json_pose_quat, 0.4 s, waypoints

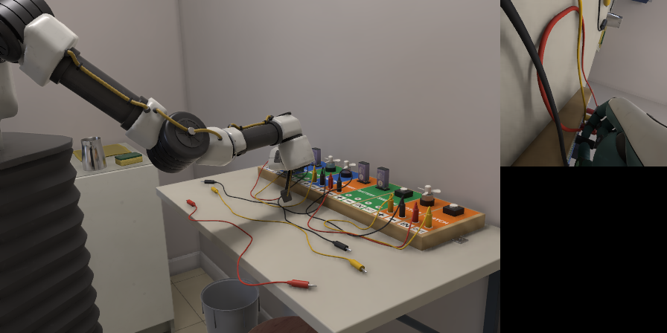R 623 -433 901, 89 -13 -43, 15 99 1, 0, tips 16 37 106, 19 58 109, 7 45 63, -10 43 56, -22 42 51. Base. Camera -508 -877 1261, 85 44 -28, 45 -89 -5
{"arm": {"position": [0.623, -0.433, 0.901], "rotation": [0.534, 0.068, 0.842, -0.035], "gripper": 0.000, "thumb": [0.016, 0.037, 0.106], "index": [0.019, 0.058, 0.109], "middle": [0.007, 0.045, 0.063], "ring": [-0.010, 0.043, 0.056], "little": [-0.022, 0.042, 0.051]}, "base": [0.000, 0.000, 0.000]}

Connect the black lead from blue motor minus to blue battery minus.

{"arm": {"position": [0.616, -0.433, 0.907], "rotation": [0.531, 0.074, 0.843, -0.034], "thumb": [0.018, 0.033, 0.106], "index": [0.018, 0.061, 0.107], "middle": [0.007, 0.046, 0.070], "ring": [-0.010, 0.042, 0.061], "little": [-0.021, 0.039, 0.056]}}
